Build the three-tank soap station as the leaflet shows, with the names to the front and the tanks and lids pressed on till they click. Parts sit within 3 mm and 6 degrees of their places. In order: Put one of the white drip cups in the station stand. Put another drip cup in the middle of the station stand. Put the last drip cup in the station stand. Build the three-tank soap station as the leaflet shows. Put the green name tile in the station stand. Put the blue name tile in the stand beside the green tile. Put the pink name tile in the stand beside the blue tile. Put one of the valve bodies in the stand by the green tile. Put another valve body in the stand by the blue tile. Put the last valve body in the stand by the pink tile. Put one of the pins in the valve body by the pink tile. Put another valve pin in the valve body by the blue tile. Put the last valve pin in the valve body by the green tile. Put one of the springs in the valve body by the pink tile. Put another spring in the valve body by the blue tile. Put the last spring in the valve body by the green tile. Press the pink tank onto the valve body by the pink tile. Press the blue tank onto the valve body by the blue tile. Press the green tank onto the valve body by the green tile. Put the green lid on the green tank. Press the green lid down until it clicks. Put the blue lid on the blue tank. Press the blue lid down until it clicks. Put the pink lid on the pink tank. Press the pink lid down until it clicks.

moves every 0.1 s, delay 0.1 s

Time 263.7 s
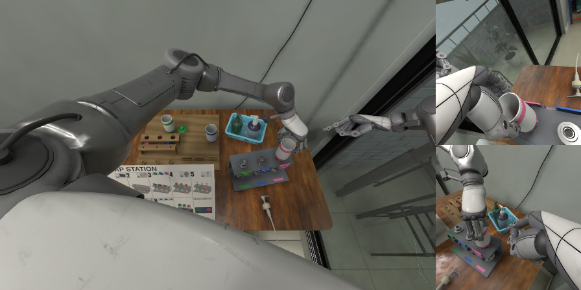C558 R613635339452582469458510590000t527585603i530614634m505543570r489540563e633598247 L572653344500600499420501559050t513484634i525418635m507418635r489453560e475574351 E522558

L497512500t503466492i499517497m500517495
Lt503466492
Lt503465492
L497508500500500501500t503466492
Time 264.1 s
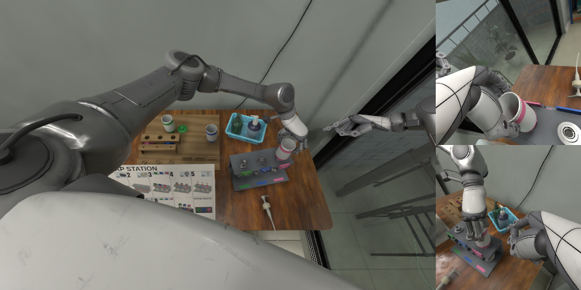C558 R613635339452582469458510590000t527585603i530614634m505543570r489540563e633598247 L573654345500600499419501559049t513484634i527418635m507418635r489453560e476574351 E522558

L497504500t503466492
L498502500t503467492i497516497
R499499500 Lt503468493m499516496
Lt503469493i498515497
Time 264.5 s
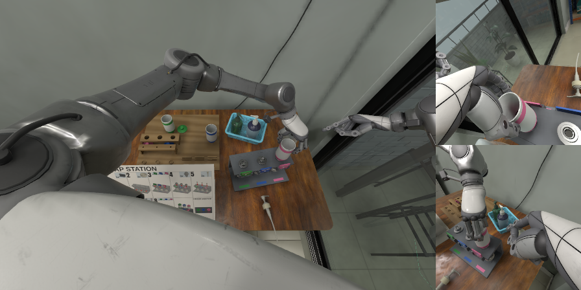C558 R613636339452582469458510590000t527585603i530614634m505543570r489540563e633598247 L572653344500600498419501559049t513484634i526418635m507418635r489453560e475573351 E522558

Lt503469493m499515496
Lt502470494m500515496
L499499499t502470494
Lt502470494
Lt502470494
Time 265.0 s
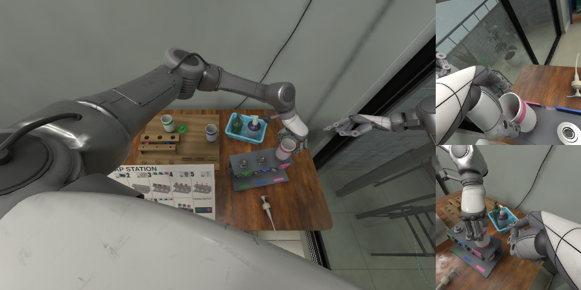C558 R613636339452582469458510590000t527585603i530614634m505543570r489540563e633598247 L572653344499600499419500559049t513484634i527418635m507418635r489453560e475573351 E522558

Lt502470494
L498499499t502470494
Lt502470494
Lt502470494
Lt502470494
Lt501478496i498510498m500511497
L498501500t500494500i499503500m500503500
L498503500t500501500i500499500m500499500
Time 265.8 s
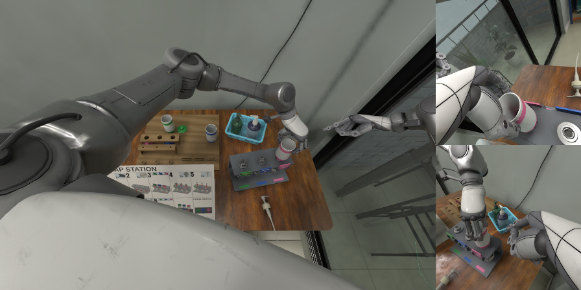C558 R613636338452582469458510590000t527585603i530614634m505543570r489540563e633598246 L572653344499600499419500559050t513484634i527418635m507418635r489453560e475573351 E522558

hold
Lt500501500i500499500m500499500
L498501500
Lt500503500i500497500m500497500
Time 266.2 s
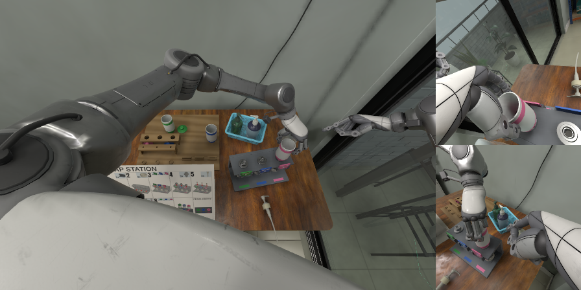C558 R613636339452582469458510590000t527585603i530614634m505543570r489540563e633598246 L572654344500600498419501559054t513486634i527416635m507416635r489453560e475574350 E522558

Lt499505500i500493500m500493500r500502504
Lt499506500i499490500m500489500r500503507
Lt499504500i499493500m500493500r500503507
Lt500501500i499498500m500497500r500501506
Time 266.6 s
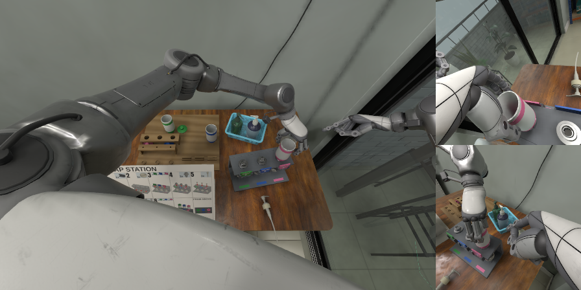C558 R613636338452582469458510590000t527585603i530614634m505543570r489540563e633598246 L572654344499600499419500559065t512490634i527409635m507409636r489455564e475574350 E522558

Lr500500504
Lm500501500r500500503
L498498499
L498495499r500500501
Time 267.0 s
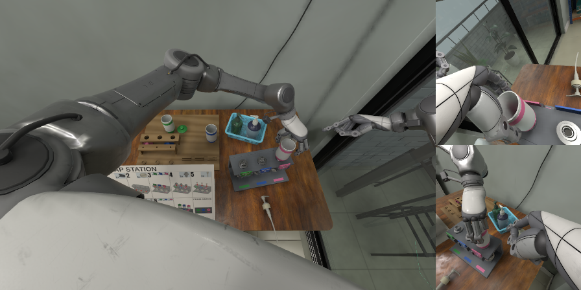C558 R613636338452582469458510590000t527585603i530614634m505543570r489540563e633598246 L572654344499600499419500559069t512491634i526407635m507406636r489457570e475574350 E522558

L499486499
L499476500
L496468501500499500500
L490467503
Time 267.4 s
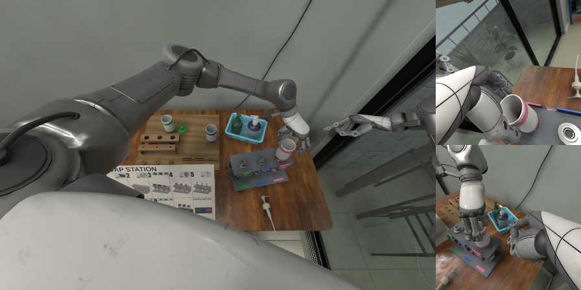C558 R613636338452582469458510590000t527585603i530614634m505543570r489540563e633598246 L572649344500600499419500559068t512491634i526407635m507407636r489457571e474570352 E522558

L475479511500498500500
L460493521500498500500
L452507525500498500500
L452515525
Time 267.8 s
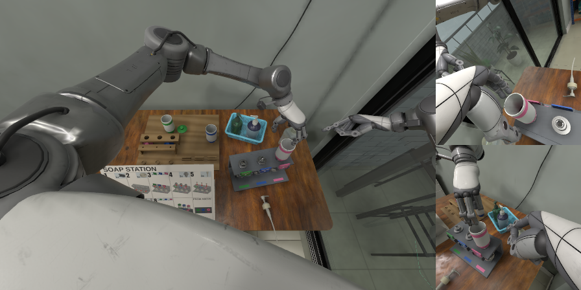C558 R613636338452582469458510590000t527585603i530614634m505543570r489540563e632598246 L563640349500600500418500557068t512491634i526407635m507407636r489457571e463563356 E522558

L453519524500499500500
L454519524500498500500
L454519524
L454519524500498501500
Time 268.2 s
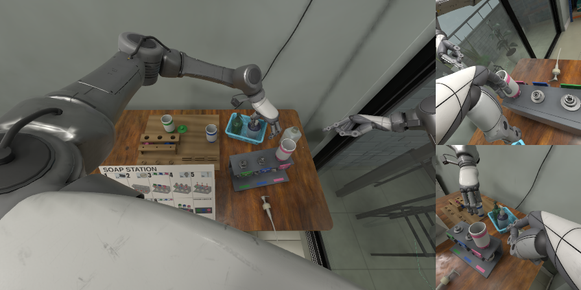C558 R613636338452582469458510590000t527585603i530614634m505543570r489540563e633598246 L544647360500600500417501555068t512491634i526407635m507407636r489457571e447567356 E522558

L454519524500498501500
L454519524500498500500
L454519524
L454518524501498500500
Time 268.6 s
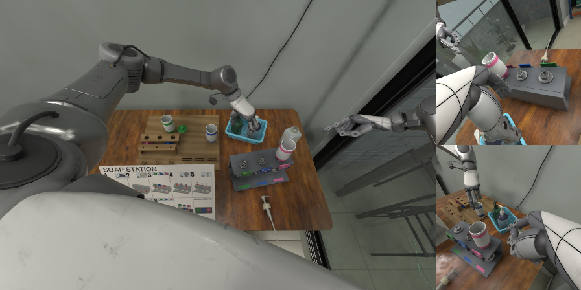C558 R613636338452582469458510590000t527585603i530614634m505543570r489540563e633598246 L525656370500600499415500553068t512491634i526407635m507407636r489457571e434572354 E522558

L454518523
L455519523
L458519523500499501500
L462520520500498501500
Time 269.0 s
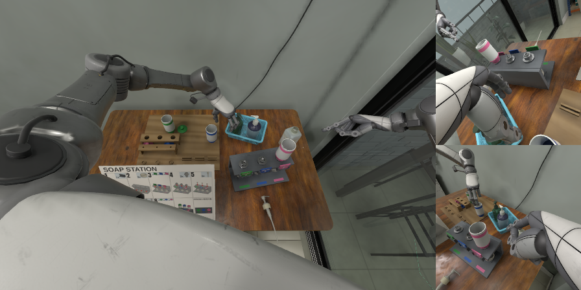C558 R613635338452582469458510590000t527585603i530614634m505543570r489540563e633598246 L505664381501600500414501552068t512491634i526407635m507407636r489457571e425576350 E522558

L471518515
L481515509501498500500
L491508503
hold
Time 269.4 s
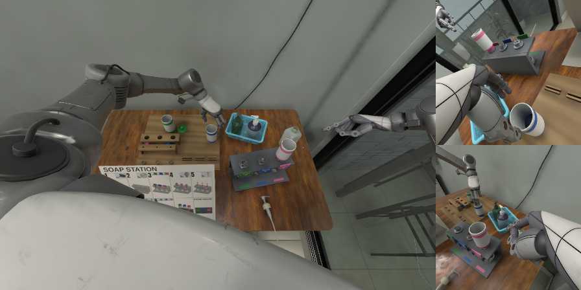C558 R613635338452582469458510590000t527585603i530614634m505543570r489540563e633598246 L493672388501600499413501549068t512491634i526407635m507407636r489457571e423582347 E522558

hold
hold
hold
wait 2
R500499499
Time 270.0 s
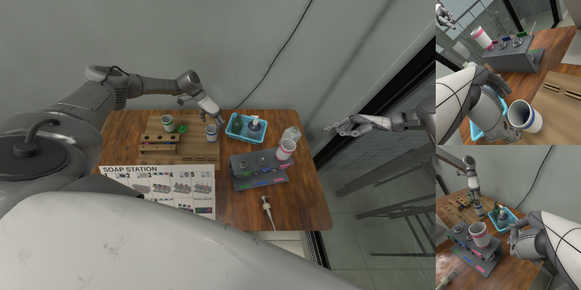C558 R614636338452582469458510590000t527585603i530614634m505543570r489540563e633598246 L492673389500600500413500549068t512491634i526407635m507407636r489457571e423582347 E522558

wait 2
L500501499
L500509498
L500517497
L500520497
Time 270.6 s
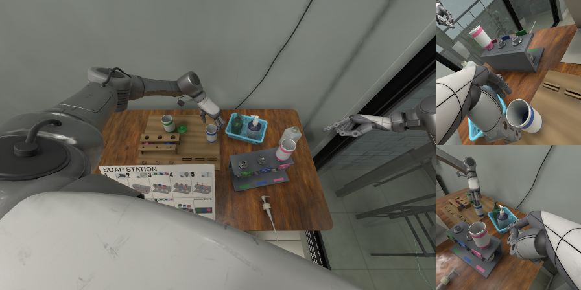C558 R614636338452582469458510590000t527585603i530614634m505543570r489540563e633598246 L492675388500600500413500549068t512491634i526407635m507407636r489457571e424583347 E522558

L500519498
L500515499
L500510498
L500505498
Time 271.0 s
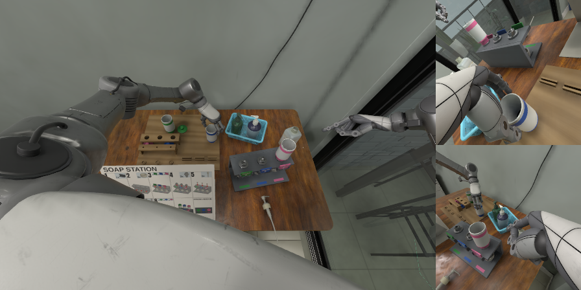C558 R614636338452582469458510590000t527585603i530614634m505543570r489540563e633598246 L492683388500600500413500549068t512491634i526407635m507407636r489457571e428589345 E522558

hold
L499499499
hold
Lt500499500i500502500m500502500
Lt501496500i500505500m500505500
Lt501492500i500509500m500509500
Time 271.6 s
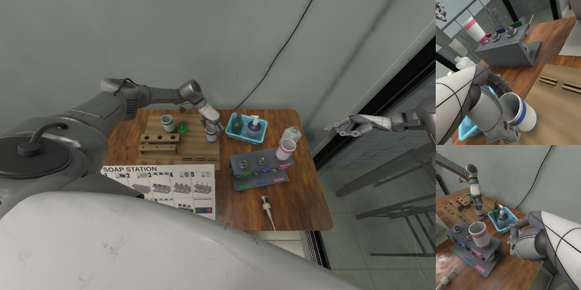C558 R614636338452582469458510590000t527585603i530614634m505543570r489540563e633598246 L492684388500600500413500549067t512491634i526408635m507408636r489457571e428590345 E522558

Lt502490500i500510500m500510500
Lt502490500i500505500m500505500
Lt500501500i500501500m500501500
Lt501486498i499507499m500507498r500500499
Lt502471493i498515497m500515495r500500497
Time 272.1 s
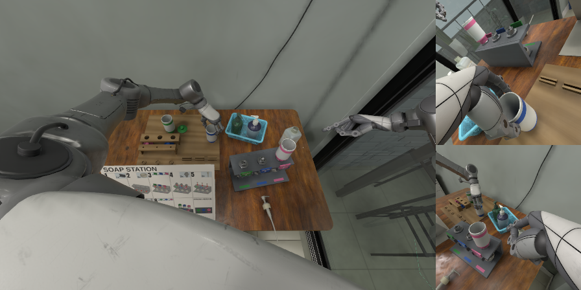C558 R614636338452582469458510590000t527585603i530614634m505543570r489540563e633598246 L492684388500600500413500549053t513485634i526415636m507415636r489457571e428590345 E522558

L500497498t504458488i498521496m499520493
L501488497500501500500t503460488r500500497
L505478494t504459488i498523495m500521494r500500497
L517473485500502500500t503460488r500500497
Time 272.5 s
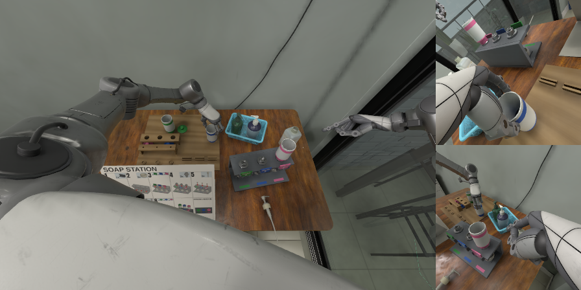C558 R614636338452582469458510590000t527585603i530614634m505543570r489540563e633598246 L493682388500600500413500549049t513482634i526416635m506417635r489457568e427589345 E522558

L528472475500503500500t503463490i498521496m500520495r500499497
R500499498 L535471470499503500500t502467492i498518497m500517496r500499497
L537472468499502500500t502472493i498515497m500514496r500499497
L537474468499502500500t501476495i498513498m500512497r500499497
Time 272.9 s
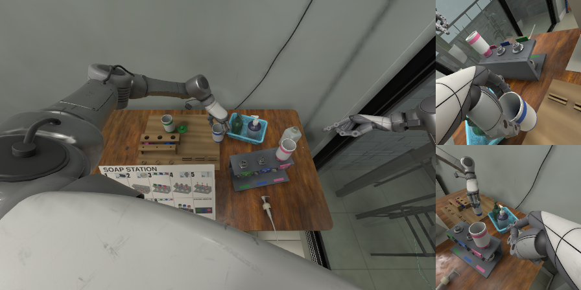C558 R614635338452582469458510590000t527585603i530614634m505543570r489540563e633598246 L503671379500600500415500552049t513483634i527417635m507418635r489456564e425581348 E522558

L537474468500503499500t501479496i498511498m500510497
L537474468500503499500t501481497r500499498
L537474468499503500500t501480497r500498499
L538474468499503500500t502476495i498512498m500511497
